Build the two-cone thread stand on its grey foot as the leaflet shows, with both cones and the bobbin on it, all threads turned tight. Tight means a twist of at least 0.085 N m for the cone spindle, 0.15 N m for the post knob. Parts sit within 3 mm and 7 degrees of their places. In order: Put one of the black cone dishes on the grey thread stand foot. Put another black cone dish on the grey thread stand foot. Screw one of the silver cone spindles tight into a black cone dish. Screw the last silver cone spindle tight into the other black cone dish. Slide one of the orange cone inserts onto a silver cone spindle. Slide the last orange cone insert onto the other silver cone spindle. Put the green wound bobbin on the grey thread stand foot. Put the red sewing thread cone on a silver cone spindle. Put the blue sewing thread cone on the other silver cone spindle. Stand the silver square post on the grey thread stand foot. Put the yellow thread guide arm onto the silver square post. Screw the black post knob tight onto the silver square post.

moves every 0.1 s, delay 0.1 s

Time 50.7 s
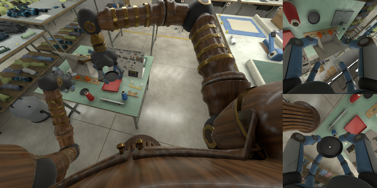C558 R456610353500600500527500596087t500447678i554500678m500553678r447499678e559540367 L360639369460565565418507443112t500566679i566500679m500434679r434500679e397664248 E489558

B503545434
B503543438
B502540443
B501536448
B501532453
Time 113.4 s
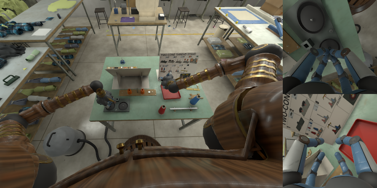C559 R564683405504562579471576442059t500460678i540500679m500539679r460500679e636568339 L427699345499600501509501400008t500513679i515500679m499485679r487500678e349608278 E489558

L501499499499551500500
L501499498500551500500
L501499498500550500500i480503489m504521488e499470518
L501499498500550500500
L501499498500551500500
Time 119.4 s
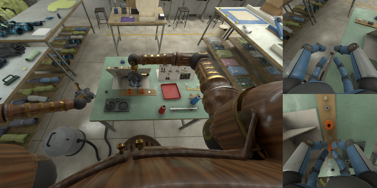C559 R490682388501600499423500436026t500476677i522500677m500521677r478500677e588592361 L378683368466562571545445570045t500532679i532500679m500468679r468500679e336578266 E489558

Rt500499501
hold
hold
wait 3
R502499500 L502499500
R503499500 L503499500
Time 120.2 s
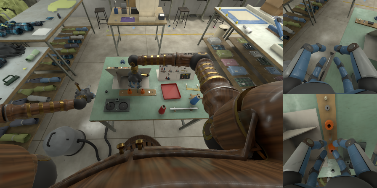C559 R490682388501600500423501436033t500473679i527500679m500527679r474500679e588592361 L378683368466562571545445570045t500532679i532500679m500468679r468500679e336578266 E489558

hold
hold
hold
R503506498t500504500i497500500m500496500r503500500
R505513497t500505500i496500500m500495500r504500500
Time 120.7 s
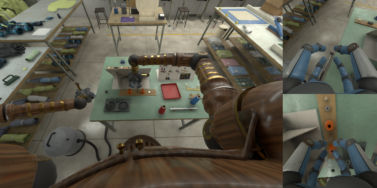C559 R491684388501600500423501436032t500474679i527500679m500526679r474500679e589593361 L379683368466562571545445570045t500532679i532500679m500468679r468500679e336578266 E489558

R507521497500500501500i495500500r505500500
R508525497t500504498i495500498m500495498r505500498
R507525497t500501500i498500500m500499500r502500500
R503521498
R501517499t500499501e497507498
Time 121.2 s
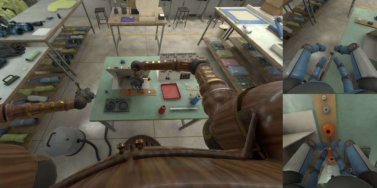C559 R493696387500600499423500436023t500479679i522500678m500521679r479500678e590600358 L379683368466562571545445570045t500532679i532500679m500468679r468500679e336578266 E489558

R501514499t500502500i498500500m500498500r502500500e496505499
R501509499t500505500i495500500m500495500r505500500e497504499
R501505499t500505500
Rt500505500i495500500m500495500r505500500
Rt500505500i495500500m500495500r505500500
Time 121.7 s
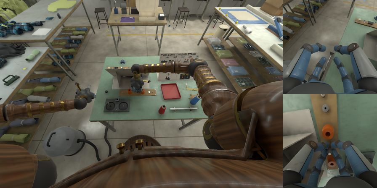C559 R493702387500600500423500436013t500484679i517500679m500517679r483500679e589602358 L379683368466562571545445570045t500532679i532500679m500468679r468500679e336578266 E489558

Rt500505500i495500500m500495500r505500500
Rt500500499i495500500m500499500r501500500
Rt500504497i495500496m500494496r506500496
Rt500510494i487500492m500486491r514500492
Rt500514492i483500488m500481488r519500488
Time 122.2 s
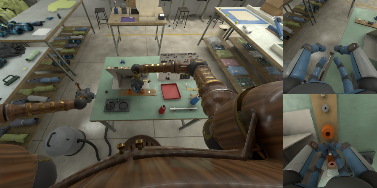C559 R493701387500600500423500436009t500486679i514500679m500515679r485499679e589602358 L379683368466562571545445570045t500532679i532500679m500468679r468500679e336578266 E489558

Rt500510495i486500492m500485492r515501492
R501497499r515501492
R501492499r515501491
R498486495500497500500t500510494i486499492m501484491
R493483488500491500500r516500490
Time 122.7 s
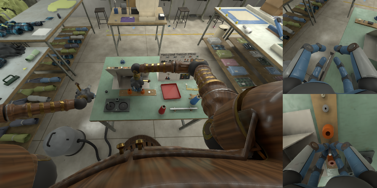C559 R493698386500600500424500435008t500487679i514500678m500515679r486500679e590601358 L379683368466562571545445570045t500532679i532500679m500468679r468500679e336578266 E489558

R485484479500484500500t500511494i485499491
R476488470500476500500m500483490
R470491464500472500500t500512493i483499490m500482489r517501489e475491509
R469492461500470500500t500513492i481499488m500480487r519501488e471491509
R469493459500469500500r520501487e469493508
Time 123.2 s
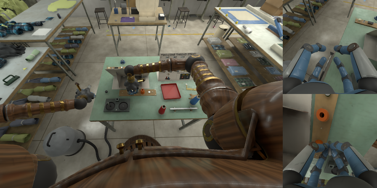C559 R479692370500600500461500408007t500487678i514500678m500514679r486500678e580596362 L379683368466562571545445570045t500532679i532500679m500468679r468500679e336578266 E489558

R469495459500470500500e467494507
R470495462499472501500
R473496465499474501500
R478498470500477500500
R483500477500482500500
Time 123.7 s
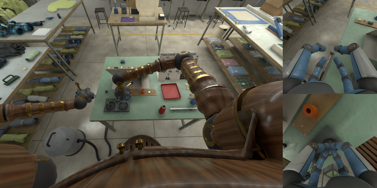C559 R464690352500600500509500400007t500487678i514500678m500514678r486500678e566593365 L379683368466562571545445570045t500532679i532500679m500468679r468500679e336578266 E489558

R489503484499488501500
R495506491499493501500
R499506496500497500500
R501504499
R501502499
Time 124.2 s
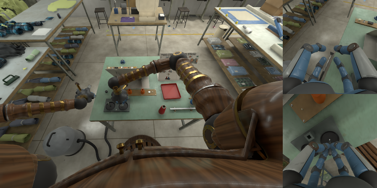C559 R459693346500600500526500403007t500487678i514500678m500514678r486500678e558594365 L379683368466562571545445570045t500532679i532500679m500468679r468500679e336578267 E489558

hold
hold
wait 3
R501501499
R500503499
R500504499
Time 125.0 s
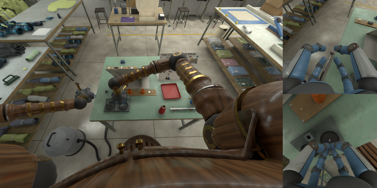C559 R459694346500600500526500403007t500487678i514500678m500514678r486500678e558595364 L379683368466562571545445570045t500532679i532500679m500468679r468500679e336578266 E489558

R500504499
R501504499
R501504499e499500500
R501505499e498500500
R501499499e499500500
